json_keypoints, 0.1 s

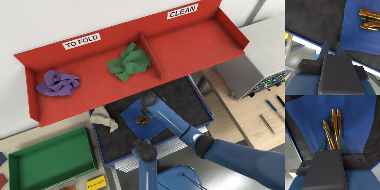R 541 24 49, 0 0 -100, 96 28 0, 38. L 407 137 47, 36 10 -93, 27 -96 0, 26. Base. Camera 238 157 991, 42 -14 -90, -37 -93 -2
{"right": {"points": [541.5, 24.1, 168.7, 513.2, 15.8, 48.8, 569.0, 31.9, 48.6]}, "left": {"points": [364.0, 125.2, 157.8, 413.5, 115.3, 46.6, 401.1, 159.1, 46.5]}, "base": [0.0, 0.0, 0.000]}

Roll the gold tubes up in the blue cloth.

{"right": {"points": [545.7, 25.3, 167.3, 504.0, 13.3, 47.5, 586.7, 37.1, 47.2]}, "left": {"points": [364.2, 125.3, 158.1, 413.7, 115.4, 46.8, 401.3, 159.2, 46.7]}}
